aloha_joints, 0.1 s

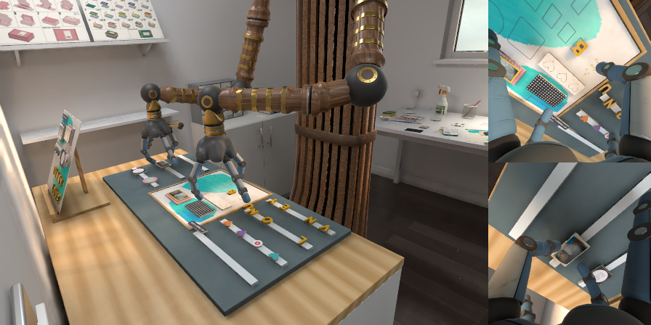R joints 47 11 -38 93 7 -101 -8, 589 -373 56, 0 0 -100, 100 0 0, 53, tips 0 -36 179, 144 0 159, 0 36 179, -146 0 157. L joints 45 40 -95 96 39 -90 52, 593 105 78, 2 0 -100, -100 0 -2, 128, tips 0 79 179, 146 0 157, 0 -69 179, -146 0 157. Torso joints 614. Base. Camera 1046 874 505, -55 -75 -36, -79 60 -6
[0.794, 0.696, -1.660, 1.670, 0.674, -1.579, 0.907, 0.66, 0.000, 0.079, 0.179, 0.146, 0.000, 0.157, 0.000, -0.069, 0.179, -0.146, 0.000, 0.157, 0.827, 0.186, -0.670, 1.627, 0.114, -1.766, -0.148, 0.27, 0.000, -0.036, 0.179, 0.144, 0.000, 0.159, 0.000, 0.036, 0.179, -0.146, 0.000, 0.157, 0.614, 0.000, 0.000, 0.000]

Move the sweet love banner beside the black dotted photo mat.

[0.779, 0.708, -1.634, 1.635, 0.687, -1.565, 0.880, 0.57, 0.000, 0.071, 0.179, 0.147, 0.000, 0.157, 0.000, -0.057, 0.179, -0.145, 0.000, 0.158, 0.828, 0.186, -0.670, 1.626, 0.114, -1.764, -0.148, 0.27, 0.000, -0.036, 0.178, 0.146, 0.000, 0.158, 0.000, 0.037, 0.178, -0.147, 0.000, 0.157, 0.615, 0.000, 0.000, 0.000]
